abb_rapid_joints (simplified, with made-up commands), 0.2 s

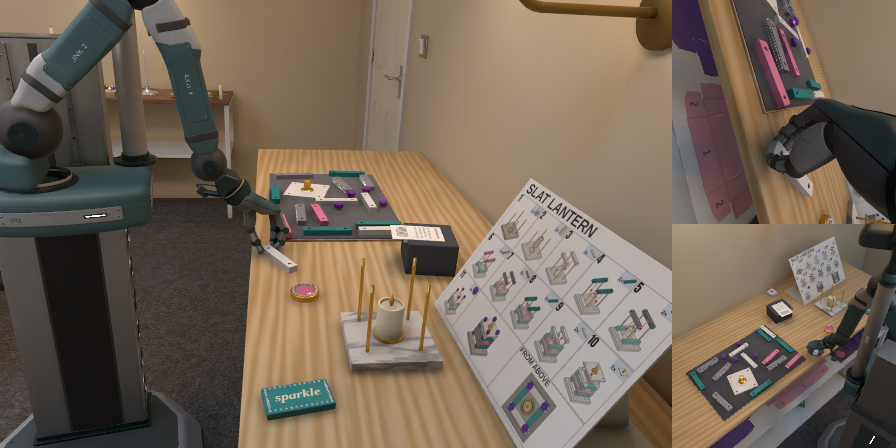R joints -89 34 136 -30 -26, 68 446 17, 26 10 -96, -33 94 1, 17, tips 15 29 124, 22 61 125, 4 62 125. Torso joints 615. Base. Camera 1156 249 545, -87 29 -39, 29 95 5
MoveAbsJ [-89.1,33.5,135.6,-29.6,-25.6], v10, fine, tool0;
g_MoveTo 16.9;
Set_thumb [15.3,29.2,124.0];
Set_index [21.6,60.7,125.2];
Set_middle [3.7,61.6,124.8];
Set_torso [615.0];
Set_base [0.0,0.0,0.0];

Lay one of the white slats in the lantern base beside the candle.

MoveAbsJ [-89.1,30.9,136.2,-27.6,-25.7], v60, fine, tool0;
g_MoveTo 2.1;
Set_thumb [17.2,46.6,118.9];
Set_index [20.6,49.9,120.8];
Set_middle [3.9,55.7,122.4];
Set_base [-0.1,0.0,0.0];
